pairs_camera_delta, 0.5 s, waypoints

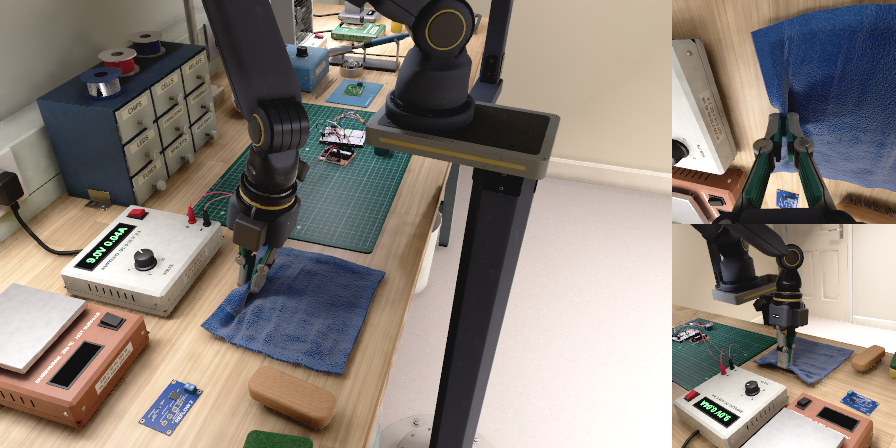R -108 68 729, -22 74 64, 92 37 -12, 4. Camera 519, 0 -80 -59

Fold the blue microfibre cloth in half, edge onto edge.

position x=+46 y=+4 z=-18 rotation rx=+5.9 ry=-10.1 rz=+14.4 grip=+2
